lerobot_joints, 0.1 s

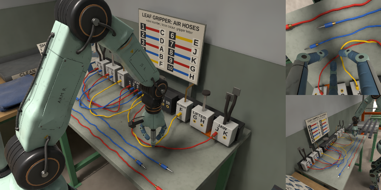R joints 4 18 122 1 32 -50, 397 -28 94, 2 0 -100, 71 70 2, 30, tips 0 -23 146, 20 12 146, -20 12 147. Torso joints 290. Base. Camera -113 -495 752, 59 60 -54, 72 -70 0
{"j1.pos": 4.1, "j2.pos": 17.7, "j3.pos": 121.9, "j4.pos": 1.4, "j5.pos": 32.2, "j6.pos": -49.6, "grip.pos": 21, "thumb_x.pos": 0.0, "thumb_y.pos": -23.2, "thumb_z.pos": 146.4, "index_x.pos": 20.0, "index_y.pos": 11.6, "index_z.pos": 146.4, "middle_x.pos": -20.0, "middle_y.pos": 11.6, "middle_z.pos": 146.7, "t1.pos": 290.4, "forward.pos": 0.0, "left.pos": 0.0, "turn_left.pos": 0.0}

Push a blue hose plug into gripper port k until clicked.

{"j1.pos": 7.8, "j2.pos": 18.6, "j3.pos": 124.7, "j4.pos": 2.0, "j5.pos": 28.6, "j6.pos": -39.3, "grip.pos": 21, "thumb_x.pos": 0.0, "thumb_y.pos": -23.2, "thumb_z.pos": 146.5, "index_x.pos": 20.0, "index_y.pos": 12.0, "index_z.pos": 146.3, "middle_x.pos": -20.1, "middle_y.pos": 11.4, "middle_z.pos": 146.5, "t1.pos": 290.4, "forward.pos": 0.1, "left.pos": 0.2, "turn_left.pos": 0.0}
